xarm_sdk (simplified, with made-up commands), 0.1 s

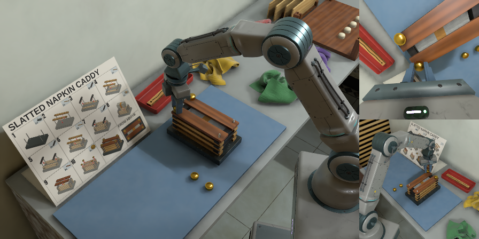R 591 -152 143, 0 0 -100, -61 79 0, 24. Base. Camera 350 760 1091, 17 -66 -73, -97 -24 0
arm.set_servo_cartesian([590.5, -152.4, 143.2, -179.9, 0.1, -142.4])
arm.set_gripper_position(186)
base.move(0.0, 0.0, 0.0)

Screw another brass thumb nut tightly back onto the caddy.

arm.set_servo_cartesian([591.4, -152.3, 142.3, -179.9, 0.1, -140.4])
arm.set_gripper_position(271)
base.move(0.0, -0.1, 0.0)
